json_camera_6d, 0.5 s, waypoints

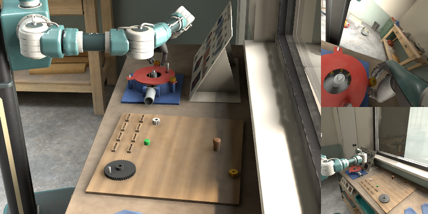R -13 -186 2099, 0 87 48, -86 -24 45, 34, tips 15 22 124, 24 71 126, 6 71 125, -10 41 66, -21 39 60. Base. Camera 906, -3 -88 -47
{"arm": {"position": [-0.013, -0.186, 2.099], "rotation": [-0.507, 0.420, -0.753, -0.862, -0.242, 0.446], "gripper": 0.034, "thumb": [0.015, 0.022, 0.124], "index": [0.024, 0.071, 0.126], "middle": [0.006, 0.071, 0.125], "ring": [-0.010, 0.041, 0.066], "little": [-0.021, 0.039, 0.060]}, "base": [0.000, 0.000, 0.000]}

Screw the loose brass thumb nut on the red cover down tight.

{"arm": {"position": [-0.014, -0.186, 2.100], "rotation": [0.132, 0.470, -0.873, -0.991, 0.070, -0.112], "gripper": 0.020, "thumb": [0.015, 0.029, 0.124], "index": [0.023, 0.061, 0.126], "middle": [0.006, 0.063, 0.125], "ring": [-0.010, 0.041, 0.065], "little": [-0.021, 0.039, 0.060]}, "base": [0.000, 0.000, 0.000]}
